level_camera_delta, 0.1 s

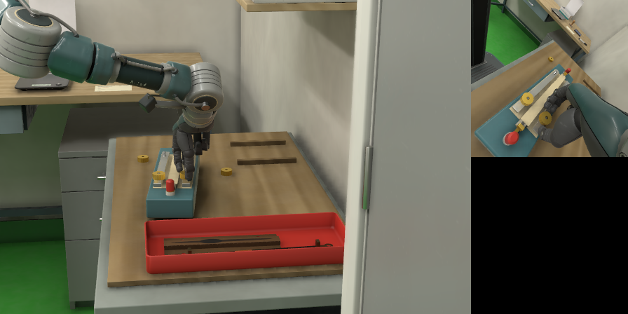R -98 538 1494, 1 100 1, -26 -1 97, 35, tips 15 22 124, 24 71 125, 7 72 125, -10 40 66, -22 39 59. Base. Camera 623, 0 32 95, 100 0 0

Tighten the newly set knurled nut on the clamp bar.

R501501500499444500496t500503500i500497500m500497500r500500499l500500500 B500500500
